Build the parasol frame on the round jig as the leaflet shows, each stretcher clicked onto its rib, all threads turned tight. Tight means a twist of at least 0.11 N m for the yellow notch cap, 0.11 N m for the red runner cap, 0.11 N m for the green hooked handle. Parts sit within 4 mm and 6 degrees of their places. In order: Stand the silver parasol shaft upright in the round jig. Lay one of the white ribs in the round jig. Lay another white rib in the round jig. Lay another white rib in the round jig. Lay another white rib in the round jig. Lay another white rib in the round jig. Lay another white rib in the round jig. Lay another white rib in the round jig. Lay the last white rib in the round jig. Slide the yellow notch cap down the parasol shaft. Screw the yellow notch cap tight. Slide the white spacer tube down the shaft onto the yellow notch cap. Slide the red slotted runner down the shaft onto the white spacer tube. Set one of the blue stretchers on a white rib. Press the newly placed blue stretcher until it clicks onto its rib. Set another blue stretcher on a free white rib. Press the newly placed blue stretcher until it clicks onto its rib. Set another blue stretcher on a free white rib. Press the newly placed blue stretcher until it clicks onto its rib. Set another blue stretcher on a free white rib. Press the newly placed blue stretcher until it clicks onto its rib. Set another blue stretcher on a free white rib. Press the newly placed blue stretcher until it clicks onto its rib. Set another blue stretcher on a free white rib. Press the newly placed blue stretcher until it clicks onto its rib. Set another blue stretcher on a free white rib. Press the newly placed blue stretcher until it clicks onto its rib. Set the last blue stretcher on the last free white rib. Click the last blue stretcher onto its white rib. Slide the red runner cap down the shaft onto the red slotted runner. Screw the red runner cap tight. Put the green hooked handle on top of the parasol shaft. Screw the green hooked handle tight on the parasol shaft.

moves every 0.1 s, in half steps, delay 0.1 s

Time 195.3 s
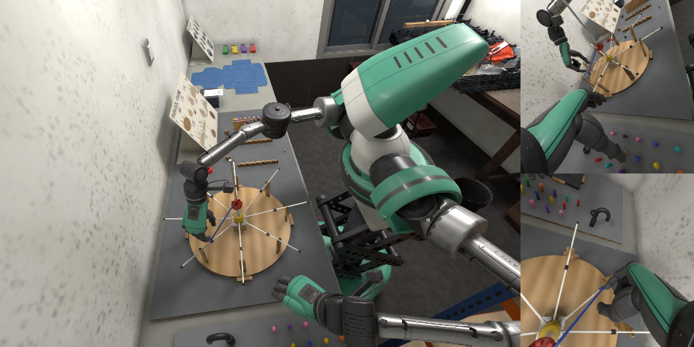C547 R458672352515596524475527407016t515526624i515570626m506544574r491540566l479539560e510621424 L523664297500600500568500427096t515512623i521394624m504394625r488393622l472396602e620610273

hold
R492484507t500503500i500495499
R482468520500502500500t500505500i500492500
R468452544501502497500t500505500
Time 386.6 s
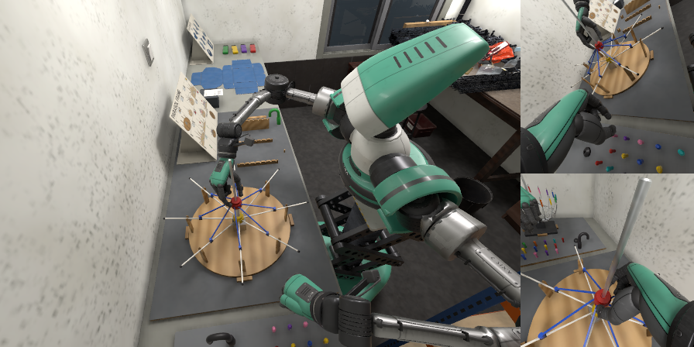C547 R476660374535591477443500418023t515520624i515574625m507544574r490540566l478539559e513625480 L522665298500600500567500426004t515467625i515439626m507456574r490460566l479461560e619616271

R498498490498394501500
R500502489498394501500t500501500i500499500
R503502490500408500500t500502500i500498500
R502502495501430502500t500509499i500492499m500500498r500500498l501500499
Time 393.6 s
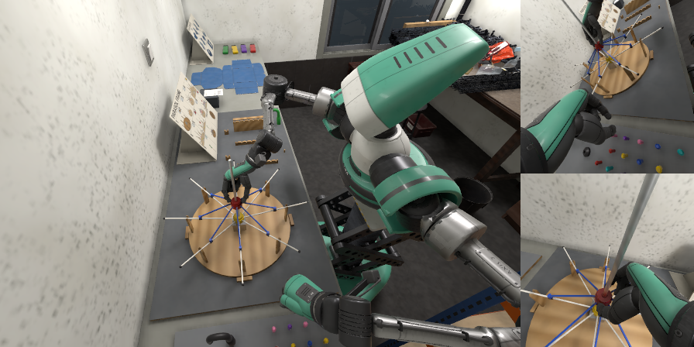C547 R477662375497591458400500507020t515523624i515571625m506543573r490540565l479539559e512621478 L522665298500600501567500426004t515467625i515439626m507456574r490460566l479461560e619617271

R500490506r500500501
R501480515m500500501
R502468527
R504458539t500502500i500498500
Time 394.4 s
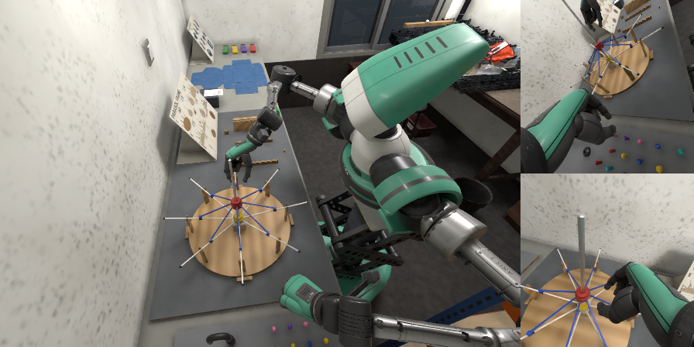C547 R480651391500592460400500500014t515526624i516567625m506543573r490540565l478539559e520618491 L522665298500600501567501426004t515467625i515439626m507456574r490460566l479461560e619616271

R530490621513462499500t500499501i500501501m500500501r500500501
R532498623515458499500t500502500i500497500l501500500
R532504623515458499500t500507499i501492499m500500497r500501498l501501498
R534506622515458499500t500499500i500501500m500500501r500500501l501500500
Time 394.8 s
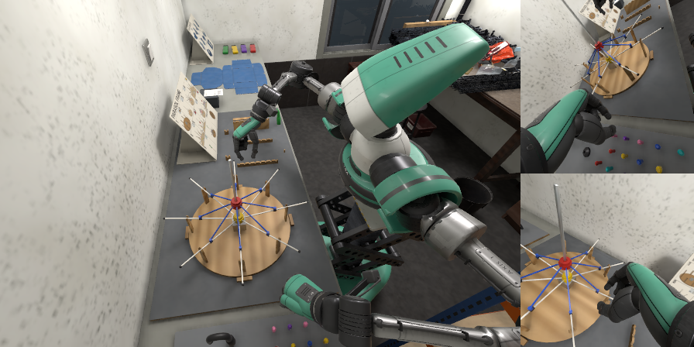C547 R486650417509595471404501473013t515527624i515566625m507543574r490540566l479539559e540622511 L522665298500600501567501426004t515467625i515439626m507456574r490460566l479461560e619616271

R534508622515458501500m500500501r500500501l500500501
R534512622516458502500
R535514624514458503500
R537514623513458506500e589518515
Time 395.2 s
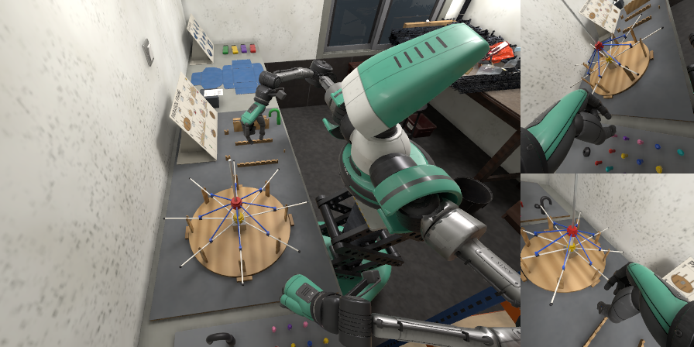C547 R494652443514598485416504446015t515526624i516568625m507543574r490540566l479539560e563625521 L522665298500600501567501426004t515467625i515439626m507456574r490460566l479461560e619616271

R537516623511458506500
R537518623512458508500
R537520623510458509500
R537520623508458510500e560518494
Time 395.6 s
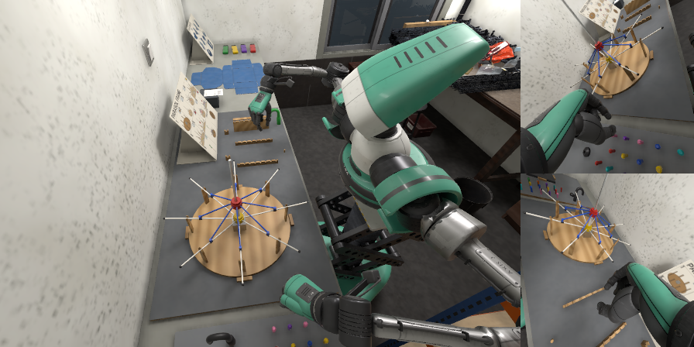C547 R502655469510599497436504424015t515526624i516568625m507543574r490540566l479539560e582629522 L522665298500600501567501426004t515467625i515439626m507456574r490460566l479461560e619616271

R537522625506458510500e553520493
R537524625505458513500e538516492
R537526625505458513500e529512493
R539530624502458512500e519510495
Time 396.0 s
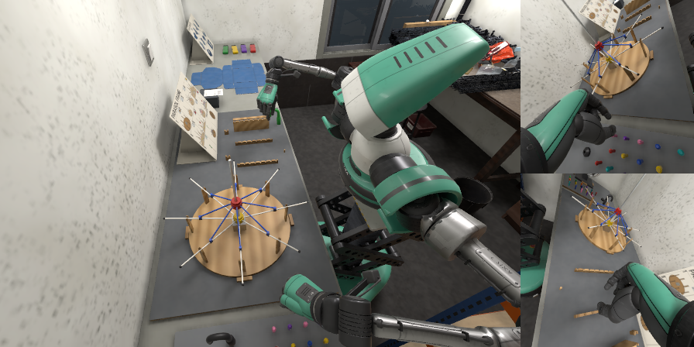C547 R510660495500600502461502408015t515526624i516568625m507543574r490540566l479539560e594633520 L522665298500600501567501426004t515467625i515439626m507456574r490460566l479461560e619616271

R538534622502458512500e506508498
R536534621501458513500e500502500
R534538622501458513500e486502503
R534544617500460511500e475494507
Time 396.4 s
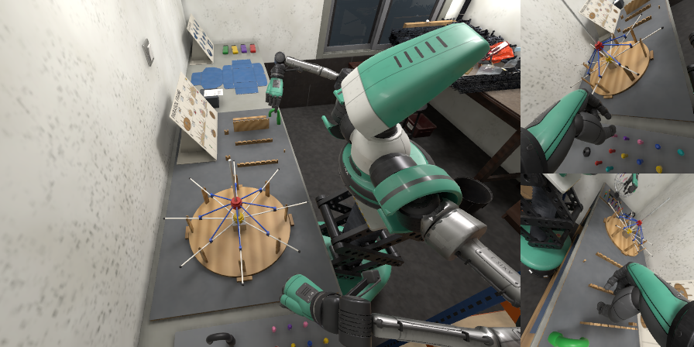C547 R517667521489599500490499400015t515526624i516568625m507543574r490540566l479539560e597635520 L522665298500600501567501426004t515467625i515439626m507456574r490460566l479461560e619616271

R527542597501466508500e474486506
R520534574503474507500e477478507
R511524541503484503500
L499496498500500500500
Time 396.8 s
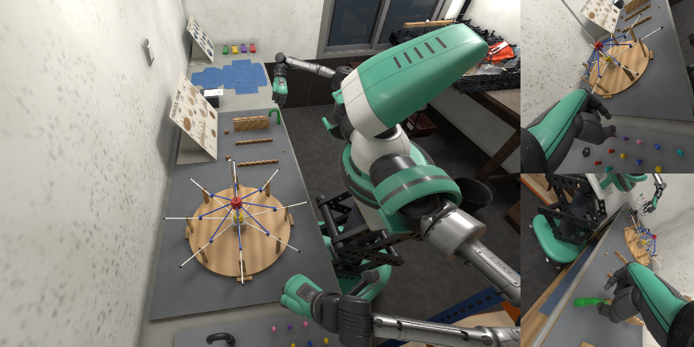C547 R522675539482598497513499401015t515526624i516568625m507543574r490540566l479539560e593633521 L522665298500600501567500426004t515467625i515439626m507456574r490460566l479461560e619617271

R501502502
hold
hold
R498508501
R496516500499500498500
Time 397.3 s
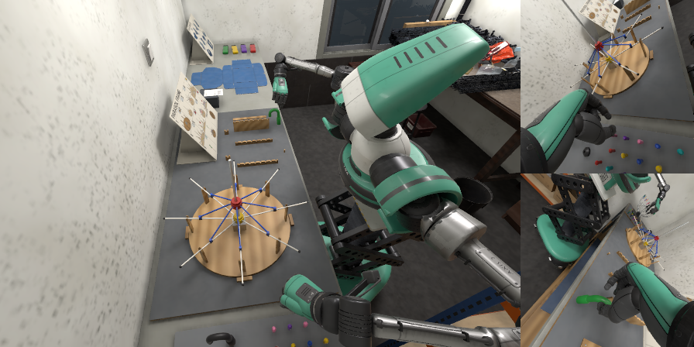C547 R522675540482598497514500401015t515526624i516568625m507543574r490540566l479539560e592632521 L522665298500600501567500426004t515467625i515439626m507456574r490460566l479461560e619617271

R495524498
R495528498501500497500
R496526500501500497500
R496522500
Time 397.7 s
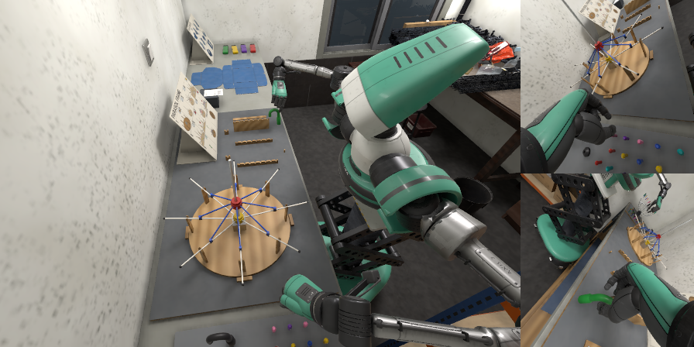C547 R521680539484599497514500401015t515526624i516568625m507543574r490540566l479539560e591632521 L522665298500600501567500426004t515467625i515439626m507456574r490460566l479461560e619617271

R497516499
R497510499t500502500i500498500
R498506501t500504500i500496500
R500502500i500496500
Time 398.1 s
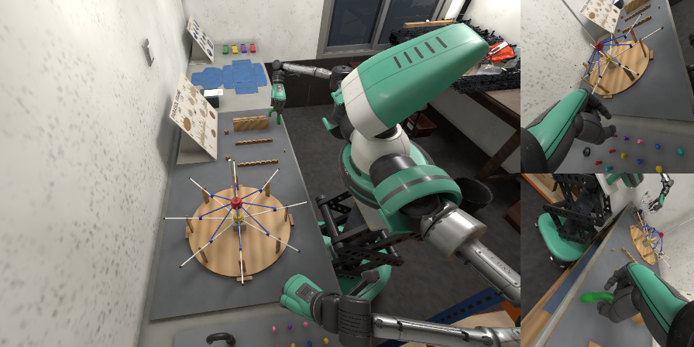C547 R521684539484599498514500401015t515526624i516568625m507543574r490540566l479539560e590632521 L522665298500600501567500426004t515467625i515439626m507456574r490460566l479461560e619617271

Rt500503500i500496500
Rt500503500i500495500
hold
Rt499503500i500495500
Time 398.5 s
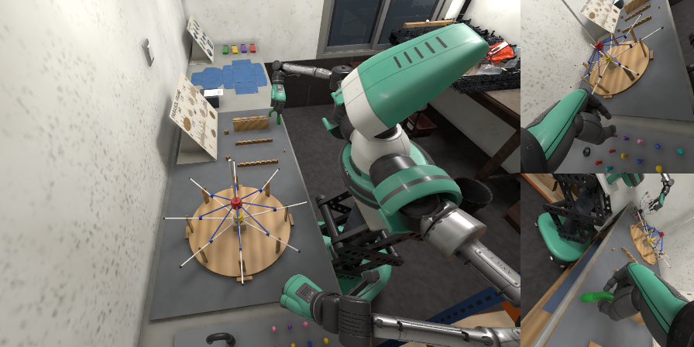C547 R520684539484599498514500401008t515530624i516563625m507543574r490540566l479539560e590632521 L522665298500600501567500426004t515467625i515439626m507456574r490460566l479461560e619617271

Rt499503500i500495500
Rt500501500i500498499
Rt501506498i501493497m500500499r500500498l500500499
Rt501512496i502488495m500500497r500500497l501500497
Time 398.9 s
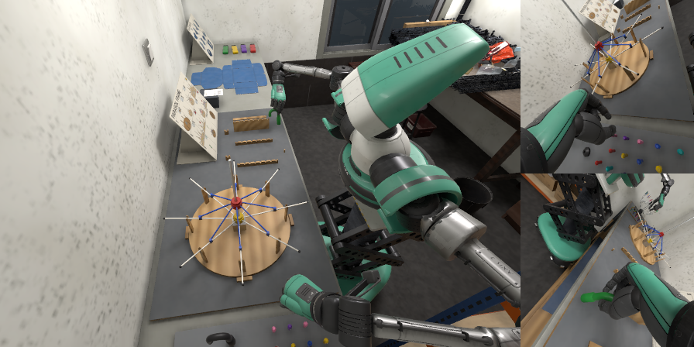C547 R521684539484599498514500401005t515531624i516560626m507543574r490540566l479539560e590632521 L522665298500600501567500426004t515467625i515439626m507456574r490460566l479461560e619617271

Rt501514496i502487496
R500496500m500500497r500500497l501501497
R500488500m500500497r500500497l501500497
R499474498i502487495m500500497l500500498
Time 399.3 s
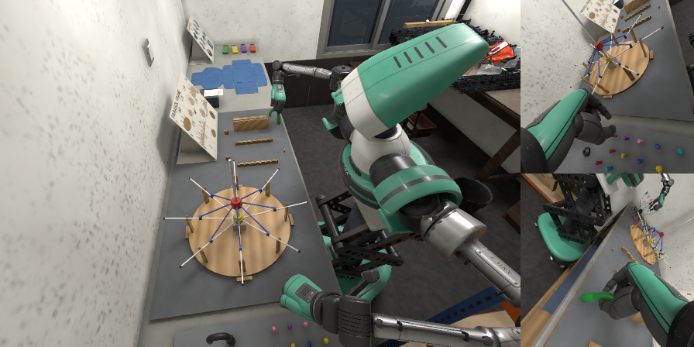C547 R520684539484599498514500401004t515533624i516559625m507544571r490540563l479539557e590632521 L522665298500600501567500426004t515467625i515439626m507456574r490460566l479461560e619617271

R498456488m500500497r500500497l500500498
R494438474
R488424453t502513496m500500497r500501497l500501498
R484416436
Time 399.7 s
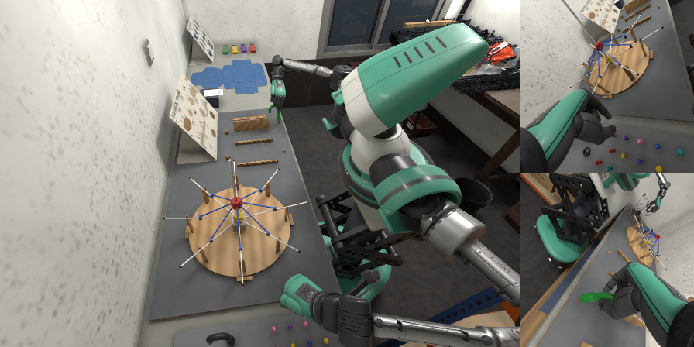C547 R520675537484599498514500401004t515532624i516558625m507544568r490540559l479540554e591631521 L522665298500600500567500426004t515467625i515439626m507456574r490460566l479461560e619617271

R481418422m500500497r500501498l500501498e508486499
R479422412499500503500e498490501
R477426406
R476432404i502488496m500501498r499501499l500501499
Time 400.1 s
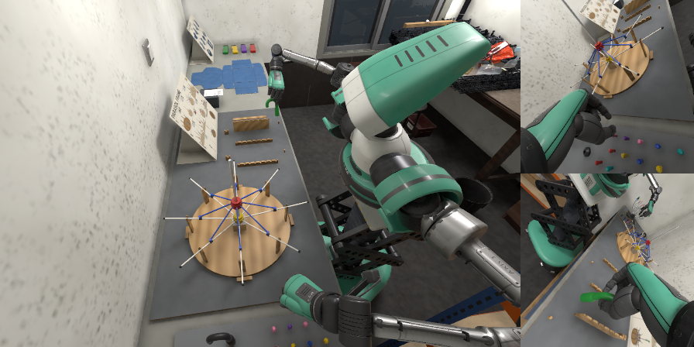C547 R516658521483599498514501401004t515532624i516558625m507544564r490541557l478541552e592629521 L522665298500600500567500426004t515467625i515439626m507456574r490460566l479461560e619616271

R473432401497500503500
R474438399497498503500
R474440399r500502499
R473444397
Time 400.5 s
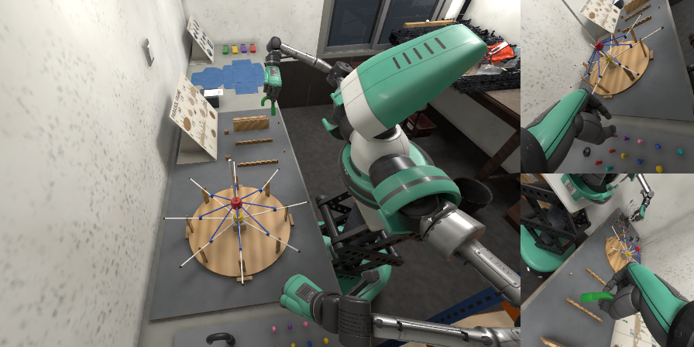C547 R511644500482598498514501401004t515533624i516558625m507545563r490542556l478542551e587628522 L522665298500600500567500426004t515467625i515439626m507456574r490460566l479461560e619617271

R472446395499500503500
R472448395
R472448393497500503500
R472450393
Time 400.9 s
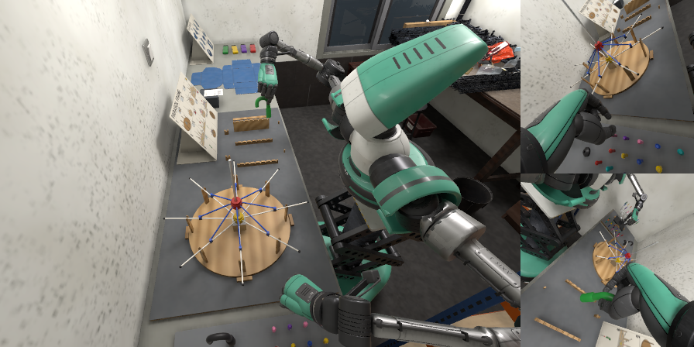C547 R505632478481598498515501401004t515533624i516558625m507545563r490543556l478542551e575626522 L522665298500600500567500426004t515467625i515439626m507456574r490460566l479461560e619617271

R472452393
R472454393499498503500e413476474
R473454390e412470465
R473454390e413464458 Le498494501
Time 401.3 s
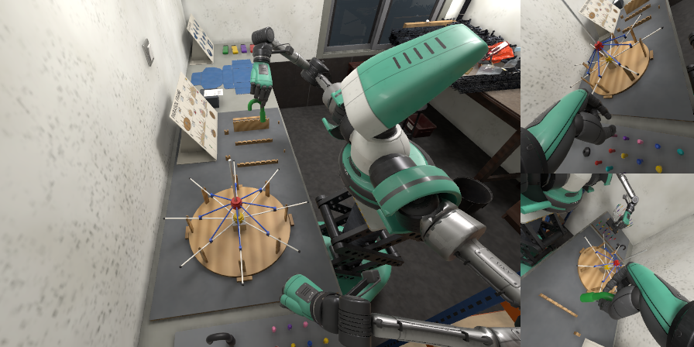C547 R499621455480598497515500401004t515533624i516558625m507545563r490543556l478542551e556622518 L522665298500600500567500426004t515467625i515439626m507456574r490460566l479461560e619617271

R471458391
R471458391
R470458389
R472460389e431456426
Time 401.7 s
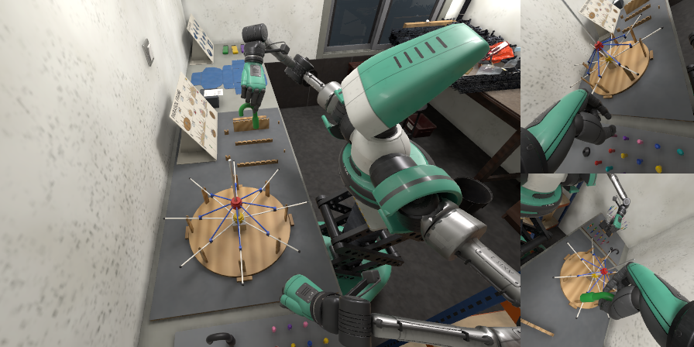C547 R492612431480598497516500401004t515533624i516558625m507545563r490543556l478542551e537614507 L522665298500600500567500426004t515467625i515439626m507456574r490460566l479461560e619616271

R472460389e440456422
R471460391e446458416
R468464390499498503500e452458407
R468464388e460458402
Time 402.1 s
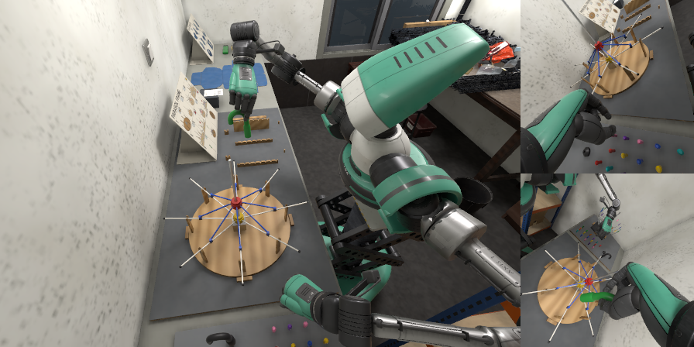C547 R486603408480598497516500401004t515533624i516558625m507545563r490543556l478542551e523605490 L522665298500600500567500426004t515467625i515439626m507456574r490460566l479461560e619616271

R470464389e469458398
R472466393e480462396
R474472409e488470406
R479480433e496476429
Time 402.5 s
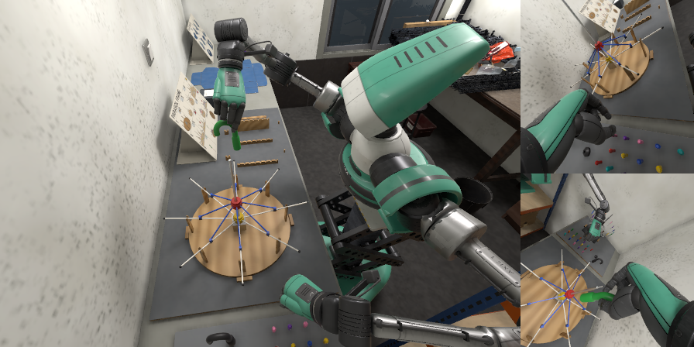C547 R480596384480598497517500401004t515533624i516558625m507545563r490543556l478542551e516596468 L522665298500600500567500426004t515467625i515439626m507456574r490460566l479461560e619616271

R489488466e498488462
R496496491e500496489
hold
hold
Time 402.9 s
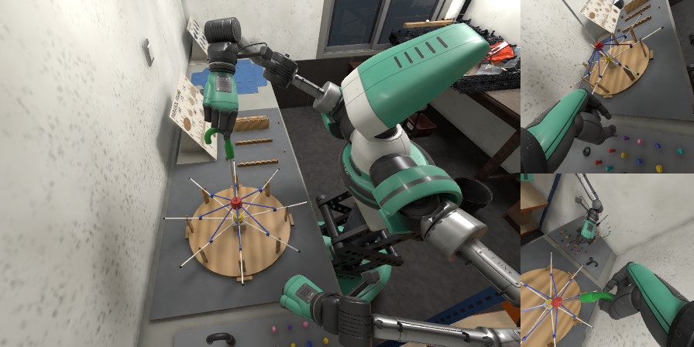C547 R478593374479598497517500401004t515533624i516558625m507545563r490543556l478542551e515593458 L522665298500600501567500426004t515467625i515439626m507456574r490460566l479461560e619616271

hold
hold
R500504500501502502500
R499510498501502504500
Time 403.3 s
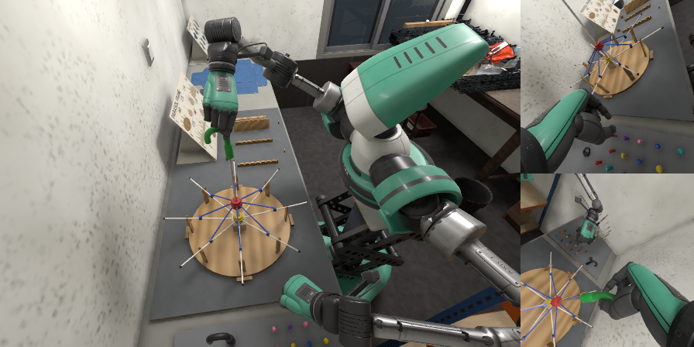C547 R477593374479598496517500401004t515533624i516558625m507545563r490543556l478542551e515593458 L522665298500600501567500426004t515467625i515439626m507456574r490460566l479461560e619616271

R499514498501502504500
R499514498501502502500
R501512497
R502508499
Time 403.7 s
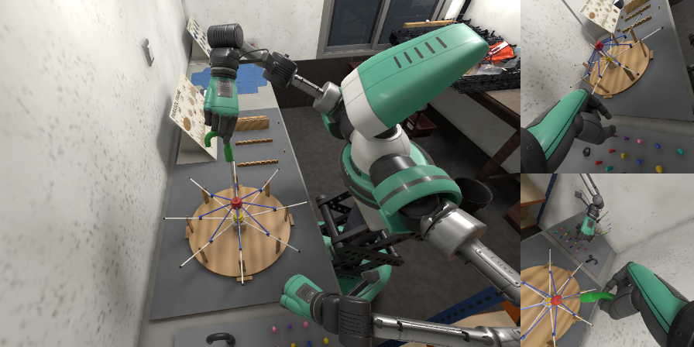C547 R477596374477597498515501401004t515533624i516558625m507545563r490543556l478542551e515594459 L522665298500600501567500426004t515467625i515439626m507456574r490460566l479461560e619616271

R500504500
hold
hold
hold
R503502501
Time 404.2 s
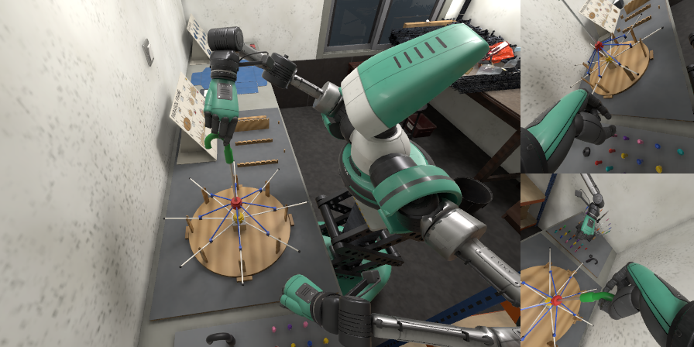C547 R477597374477597498515501401004t515533624i516558625m507545563r490543556l478542551e514594460 L522665298500600501567500426004t515467625i515439626m507456574r490460566l479461560e619616271

R503506501
R501508502
R500510500
R502510499
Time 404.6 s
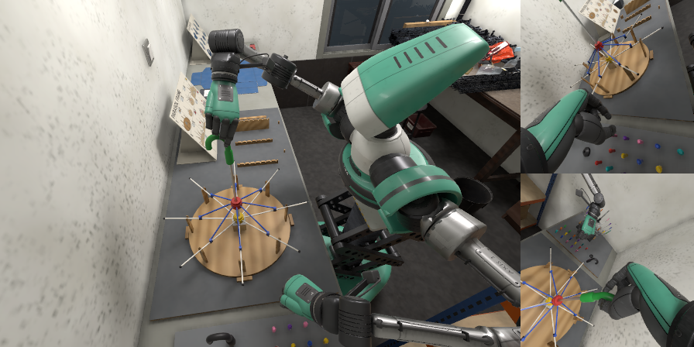C547 R477599374477597498515501401004t515533624i516558625m507545563r490543556l478542551e514595460 L522665298500600501567500426004t515467625i515439626m507456574r490460566l479461560e619616271

R502508499501502502500
R500502500501522502500
R498502501500548500500
R500502500500578500500e524462519
